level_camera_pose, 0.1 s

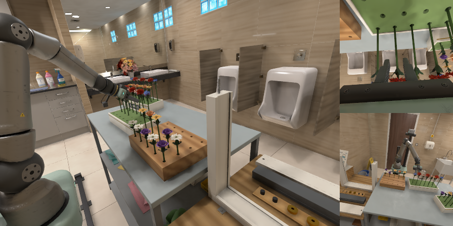R -226 243 901, 61 61 50, -63 0 78, 29. Base. Camera 566, -4 35 93, 99 10 0
R444561475561561550437500578029 B500500500

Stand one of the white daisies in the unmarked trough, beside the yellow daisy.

R442560474561561550437500578029
